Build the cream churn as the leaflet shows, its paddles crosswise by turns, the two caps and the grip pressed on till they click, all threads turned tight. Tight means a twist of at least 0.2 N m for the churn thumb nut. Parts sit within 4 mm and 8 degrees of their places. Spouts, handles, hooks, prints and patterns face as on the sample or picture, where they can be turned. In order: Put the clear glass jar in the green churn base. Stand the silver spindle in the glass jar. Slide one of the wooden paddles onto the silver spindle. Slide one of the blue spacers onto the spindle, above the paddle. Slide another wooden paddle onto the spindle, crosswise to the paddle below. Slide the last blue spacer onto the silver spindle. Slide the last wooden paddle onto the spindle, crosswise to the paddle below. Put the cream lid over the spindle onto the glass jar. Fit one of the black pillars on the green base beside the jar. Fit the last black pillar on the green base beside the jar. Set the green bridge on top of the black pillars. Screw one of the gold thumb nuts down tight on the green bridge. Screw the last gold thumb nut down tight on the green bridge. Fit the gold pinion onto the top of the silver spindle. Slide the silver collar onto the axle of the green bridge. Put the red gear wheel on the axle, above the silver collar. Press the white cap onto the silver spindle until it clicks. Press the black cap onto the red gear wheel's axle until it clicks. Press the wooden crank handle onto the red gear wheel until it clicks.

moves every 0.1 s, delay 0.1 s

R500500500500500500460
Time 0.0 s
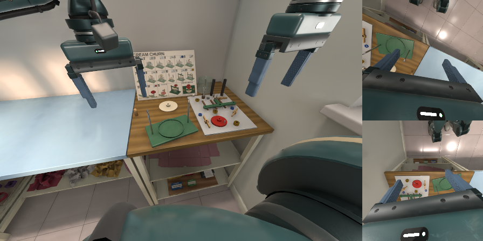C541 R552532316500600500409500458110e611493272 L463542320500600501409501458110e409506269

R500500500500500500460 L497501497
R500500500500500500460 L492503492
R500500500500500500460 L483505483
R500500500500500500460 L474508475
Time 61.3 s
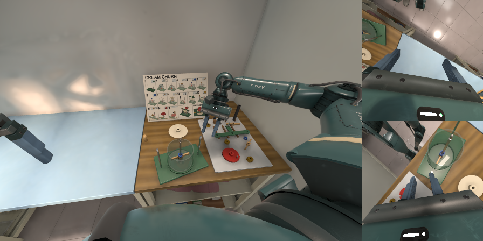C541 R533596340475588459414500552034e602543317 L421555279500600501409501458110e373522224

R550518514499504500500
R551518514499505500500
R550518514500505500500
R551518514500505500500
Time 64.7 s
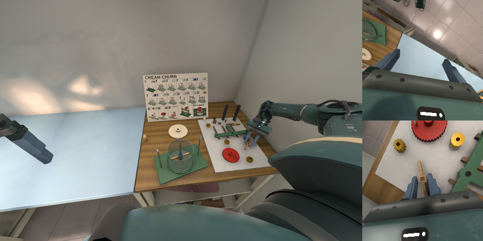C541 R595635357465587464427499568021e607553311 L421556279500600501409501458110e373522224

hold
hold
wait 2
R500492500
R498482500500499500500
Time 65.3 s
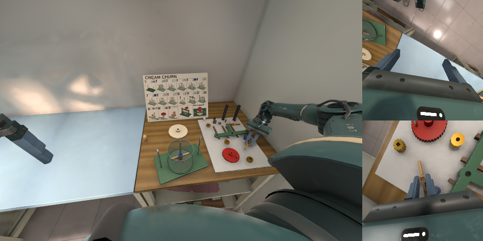C541 R595635357465587464427499568017e607553311 L421556279500600501409501458110e373522224

R492469499501497500500
R484462497500494500500
R471463493500490500500
R459470490499486500500
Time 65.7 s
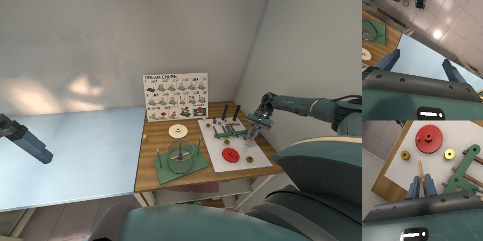C541 R590622356468587462423499564017e611548308 L421556279500600501409501458110e372522224

R452475489499484500500
R450478490500483501500
R450478489500483501500
R451478489499484500500e487497515
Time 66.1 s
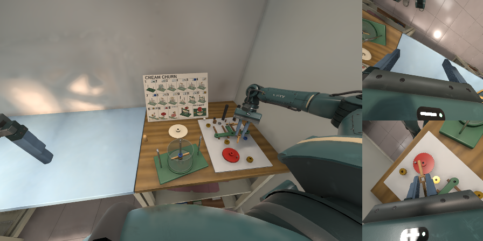C541 R571612352477587456410499544017e610545308 L421556279500600501409501458110e373522224

R451478489499484500500e483495519
R451479490500483500500
R451479490500483501500
R451478490500483501500
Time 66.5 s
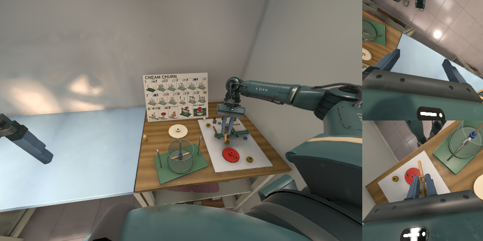C541 R553604348488587452403500525017e604544315 L421556279500600501409501458110e373522224

R452479490499484500500
R451478490500483500500
R451478490500483500500e461492524
R451478490500483500500e458490522
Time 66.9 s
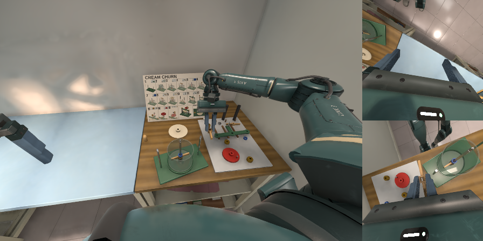C541 R530593343501587450400500497017e591543325 L421556279500600501409501458110e373522224

R451478490499484500500e454492520
R452482491499484500500e453487516
R457492492500485501500e454487513
R464504493500488501500e463492508
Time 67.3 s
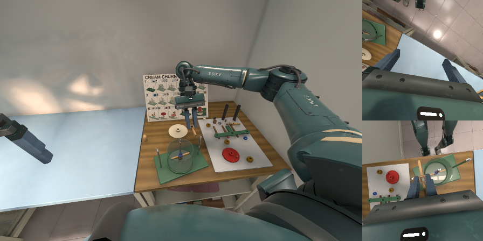C541 R512586340512586451403500476017e573538333 L421556279500600501409501458110e372522224

R479514496500493500500e476504505
R491518499500497500500e489507502
R499513500e497506501
R500505500
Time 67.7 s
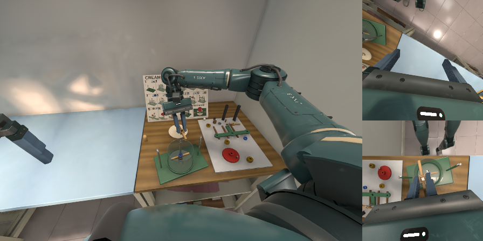C541 R502590338518586453406500465017e561538336 L421556279500600501409501458110e372521224

hold
hold
hold
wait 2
R498503492
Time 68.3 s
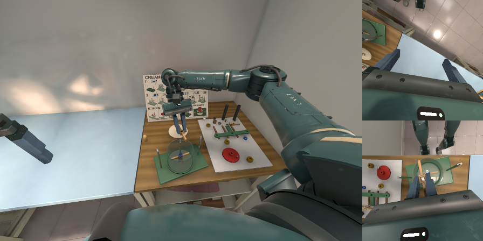C541 R502591338517586453406500465017e562539336 L421556279500600501409501458110e372522224

R496505484
R496505484
R498503489
R499506495
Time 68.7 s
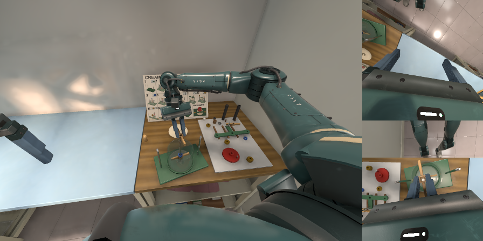C541 R501593333518587453406500465017e562539336 L421556279500600501409501458110e373522224

R500509498
R500512500
R500515500
R500522500
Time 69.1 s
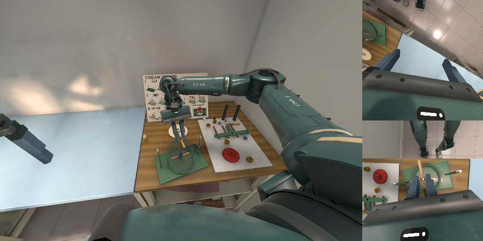C541 R501596332517586453406500465017e562541336 L421556279500600501409501458110e373522224

R500529500
R500534500
R500535500
R500532500
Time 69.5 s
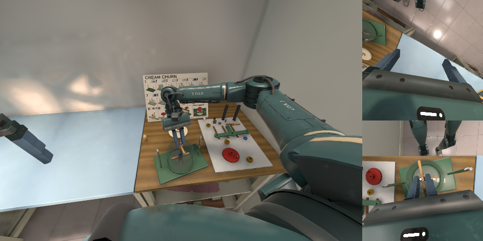C541 R501607332518586453406500465017e561546336 L421556279500600501409501458110e373522224

R500528500
R500521500e498506499
R500514501
R500506500
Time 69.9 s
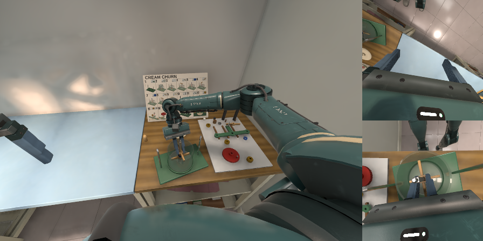C541 R501619332518586453406500465017e559552335 L421556279500600501409501458110e373522224

R500502500
hold
hold
hold
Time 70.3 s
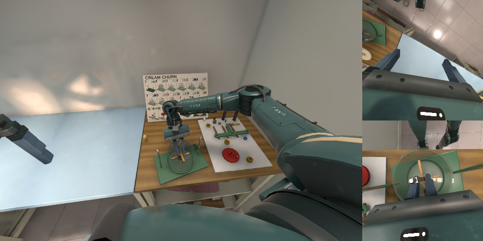C541 R501621332517586453406500465017e559552335 L421556279500600501409501458110e372522224

R500500500500500500510
R500500500500500500509
hold
hold
hold
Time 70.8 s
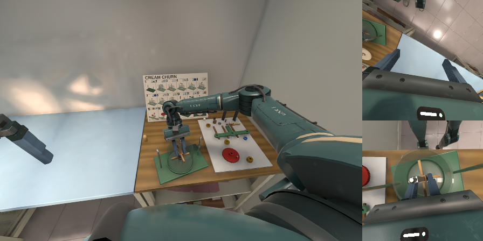C541 R501621332518586453406500465026e559552335 L421556279500600501409501458110e372522224

hold
R500492500
R500482500
R500467500
R500456500
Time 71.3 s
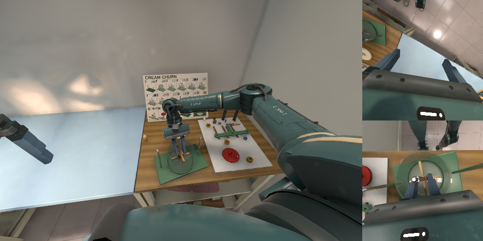C541 R501617332517586453406500465026e560551335 L421556279500600501409501458110e372522224

R502449501500501500500
R507449502500503500500
R522461507500507500500e526480496 Le500501500
R537477513500512500500
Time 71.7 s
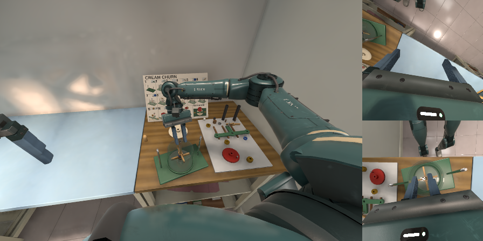C541 R502598332516587453406500467026e564543335 L421556279500600501409501458110e373522224

R547494517500515499500
R549505518500515499500
R550511519500516500500
R549511519501516500500
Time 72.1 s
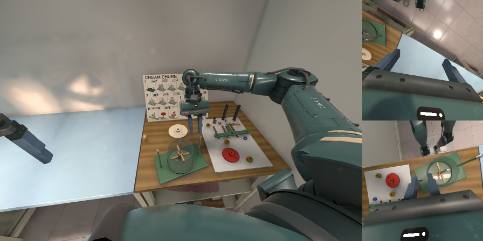C541 R519593339507587451401500485026e581540330 L421555279500600501409501458110e372522224

R550511519501516500500
R550512518501516499500e531500481
R550512519501516499500
R549511519501516500500
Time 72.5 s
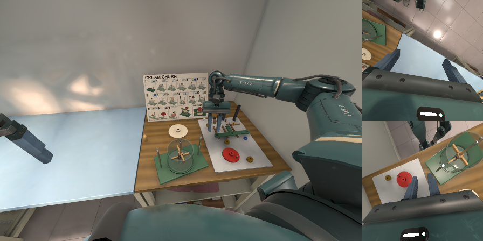C541 R540597346496587451400500509026e596541322 L421555279500600501409501458110e372522224

R549511519500516500500
R550511519500516500500
R549511519501515499500
R550511519501516499500
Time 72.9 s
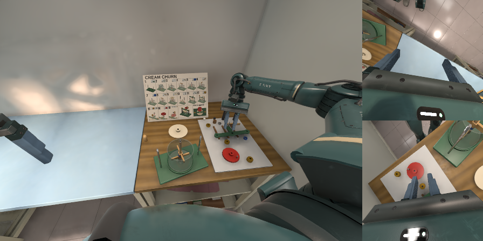C541 R558601353485587454404499529026e605542315 L421556279500600501409501458110e372522224

R550511520501516500500
R549512519501516500500
R545515518501514499500
R540519516501513499500
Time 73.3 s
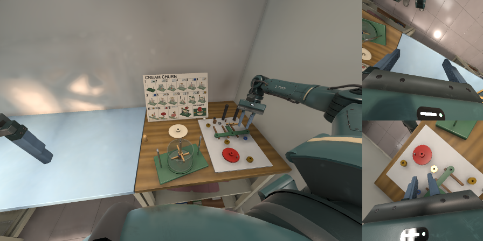C541 R581607362474588460415499553026e608544312 L421556279500600501409501458110e372522224

R530527513501509499500
R519532508500506500500e486510513
R509534504500503500500
R504532502
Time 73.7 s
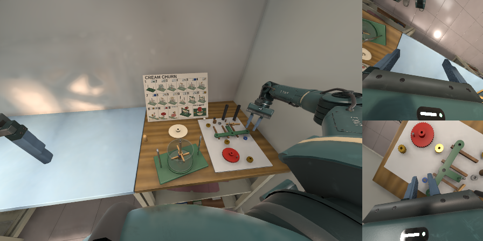C541 R594617367469588464423499564026e603548315 L421556279500600501409501458110e372522224

R501528501
R499522501
R499512500
R500504500
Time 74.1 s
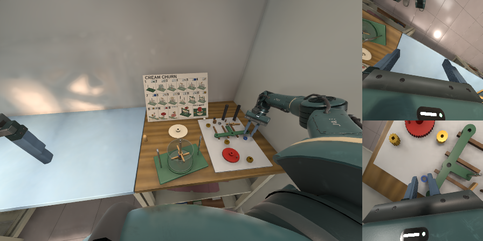C541 R595628368468588465424499565026e599553319 L421556279500600501409501458110e372522224

hold
R500500500
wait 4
R500505500
R500511501
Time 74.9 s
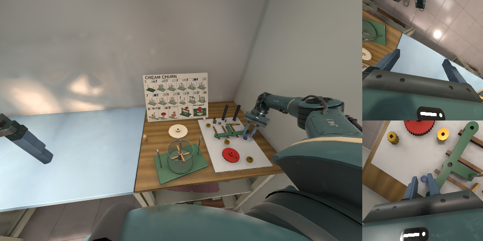C541 R595630368469588465424499565026e598554319 L421556279500600501409501458110e373522224

R499514501
R500512500500500499500
R500508499
hold
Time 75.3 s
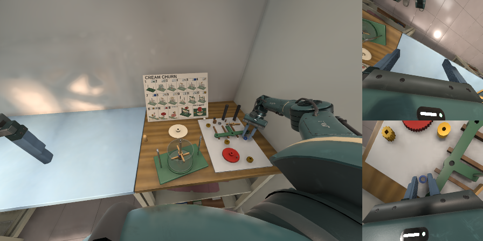C541 R595634368469588465424499565026e596557320 L421556279500600501409501458110e373522224

hold
hold
R500500501500500500474
hold
R500500500
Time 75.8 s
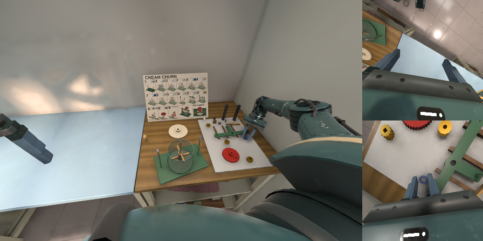C541 R595635368469589465424499565026e595557320 L421556279500600501409501458110e373522224

hold
hold
hold
R500492500
R499482500
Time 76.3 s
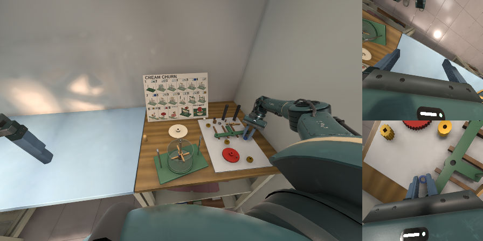C541 R595635368469589465424499565020e595557320 L421556279500600501409501458110e373522224

R493469498
R484462494
R471463489
R460470485
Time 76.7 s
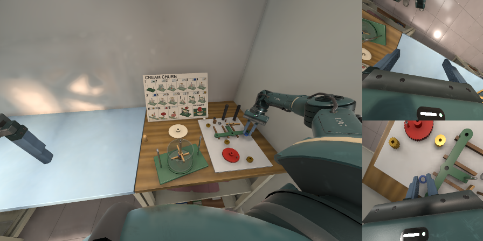C541 R592624367470589465424499565020e602550316 L421556279500600501409501458110e372522224

R453475483
R452477482
R451478482
R451479482
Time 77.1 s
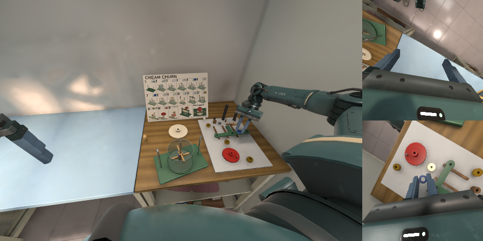C541 R575613360470589465424500565020e609545310 L421556279500600501409501458110e373522224

R451479483500499501500
R451478482e497494505
R451478482e495493507
R452478482
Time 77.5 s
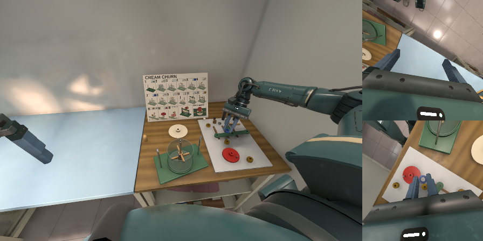C541 R554604353470589465423500564020e609543310 L421556279500600501409501458110e372522224

R452479482
R452479483
R452479483
R451478482
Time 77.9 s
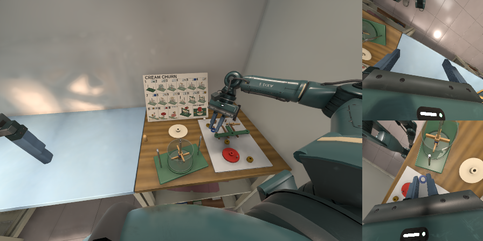C541 R537596347470589465423500564020e605541314 L421556279500600501409501458110e373522224

R451478482e478492518
R453481483e475491519
R457492485e474494518
R464505487499499501500e479499514
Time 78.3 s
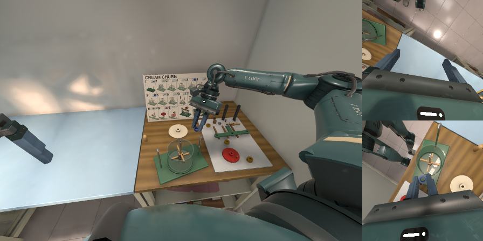C541 R517587339470589464423500564020e596538322 L421556279500600501409501458110e372522224

R479514492
R492517497
R499512500
R500505500
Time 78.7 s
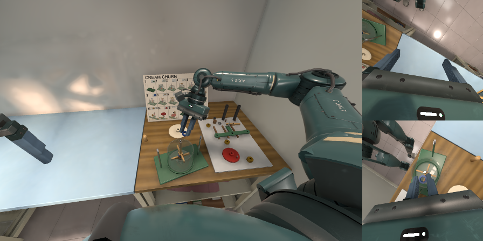C541 R505589335470588463423500563020e590539326 L421556279500600501409501458110e373522224

hold
hold
hold
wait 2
R495502496
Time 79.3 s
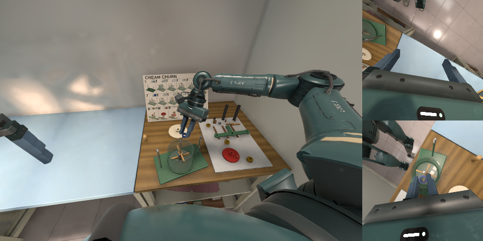C541 R504592335470588463423500564020e590539326 L421556279500600501409501458110e372522224

R489504493
R489504492
R492504495
R497506497
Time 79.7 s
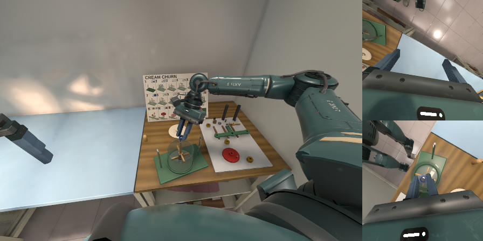C541 R501593333470588463423500564020e588540327 L421556279500600501409501458110e373522224

R499508499
R500511500
R500513500
R500518500
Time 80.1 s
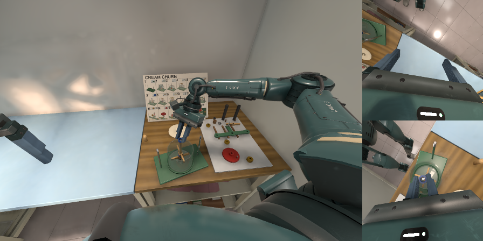C541 R500597332470588463423500564020e587541328 L421556279500600501409501458110e373522224

R500524500
R500529500
R500532500
R500530500
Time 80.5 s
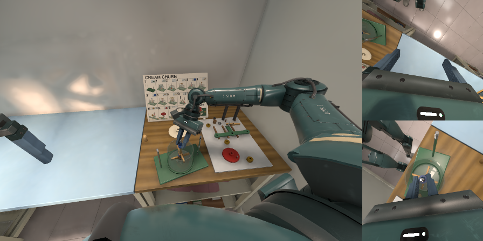C541 R500607332470588463423500564020e586545328 L421556279500600501409501458110e373522224

R500524500
R500517501
R500512500e498501501
hold
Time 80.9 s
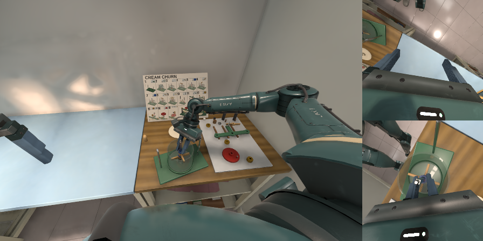C541 R500616332470588464423500564020e585549328 L421556279500600501409501458110e372522224

R500502500
hold
hold
R500500500500500500510
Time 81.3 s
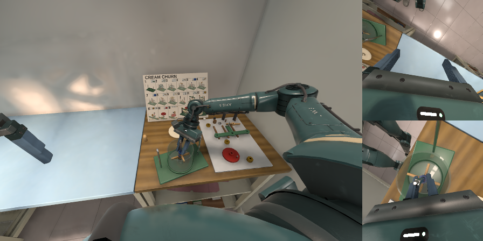C541 R500617332470588464423500564020e584548328 L421555279500600501409501458110e373522224

R500500500500500500509
hold
hold
hold
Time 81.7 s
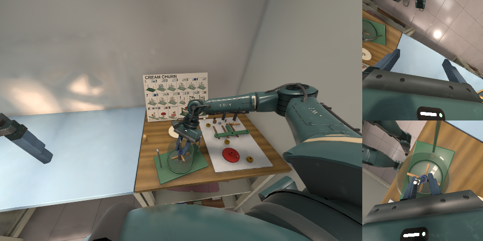C541 R500617332470588464423500564029e584548328 L421555279500600501409501458110e373522224

hold
hold
hold
hold
R500492500
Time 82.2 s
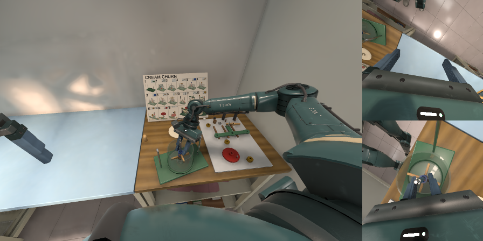C541 R500617332470588464423500564029e584548328 L421555279500600501409501458110e373522224

R500481500
R500466500
R500456500
R502448502500504499500
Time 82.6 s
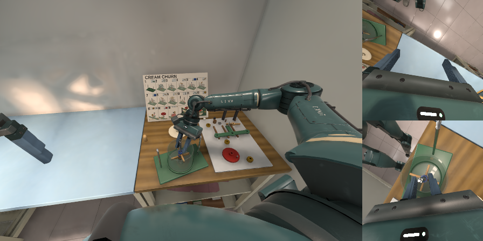C541 R500610332470588464423500564029e586546328 L421555279500600501409501458110e373522224

R505449506500509499500
R514463513500520498500
R522481520500532497500e528490482
R527496524499539497500e531495478
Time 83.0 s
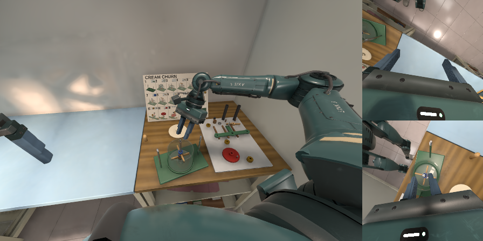C541 R502592334468589467429500570029e591539325 L421555279500600501409501458110e373522224

R528506526499540497500e530499477
R529511526500540497500e527502477
R528511526500540497500
R530512526500540497500
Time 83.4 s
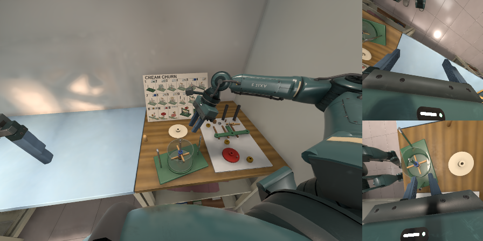C541 R514591345458590490483503598029e603538316 L421556279500600501409501458110e372522224

R530512526500540496500
R531512526500540496500
R531512525499541497500
R532512524499540497500
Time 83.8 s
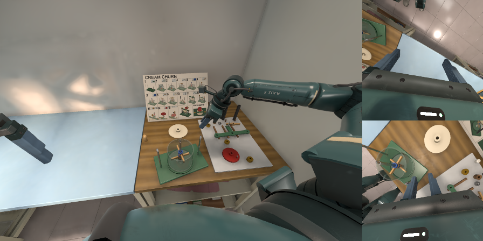C541 R527596356464592513540503592029e610540309 L421555279500600501409501458110e373522224

R532511525500540497500
R532511525500540497500
R532511524500541498500
R532511523499541501500e500499501
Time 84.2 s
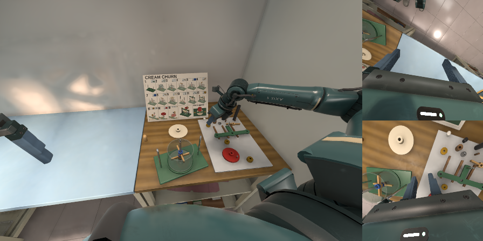C541 R541601366480594528583501555029e612541307 L421555279500600501409501458110e373522224

R532511523499541503500e500499501
R532511522499540504500e499500502
R531512522499539504500e497502505
R531511522499540505500e495501506
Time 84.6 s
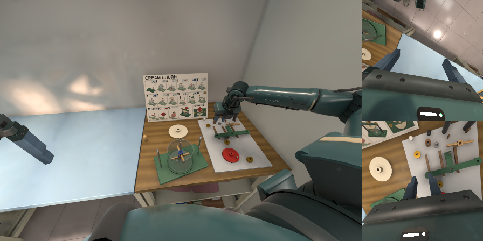C541 R554606375496594534600505500029e611541308 L421556279500600501409501458110e372522224

R531511522500540505500e494501508
R532511521500540504500
R532511521499540504500
R531511520499540505500
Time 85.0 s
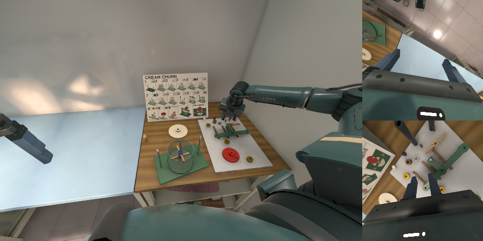C541 R567610384508594532583511446029e609541311 L421556279500600501409501458110e373522224

R530512520499540505500
R531513520499540504500
R530514520500539504500
R526521517500534504500
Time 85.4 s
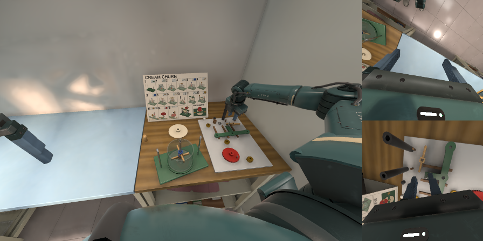C541 R580615393518596522539514409029e603543316 L421555279500600501409501458110e372522224

R521528513500528503500
R513528508500517501500
R505521504500507500500e488505507
R501512501e494502504
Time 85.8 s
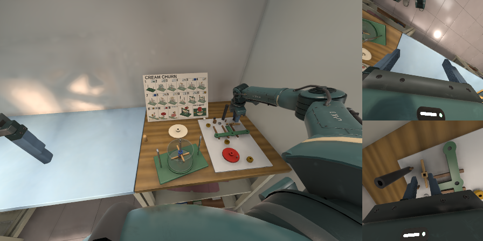C541 R589625398521597514500514401029e595548322 L421555279500600501409501458110e372522224

hold
hold
hold
hold
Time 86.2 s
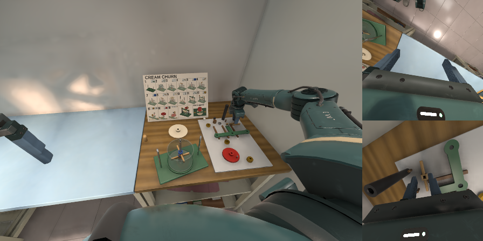C541 R589628398521597514499514401029e594549323 L421556279500600501409501458110e373522224

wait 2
R500506501
R499512501500501501500
R499516500
R500514500
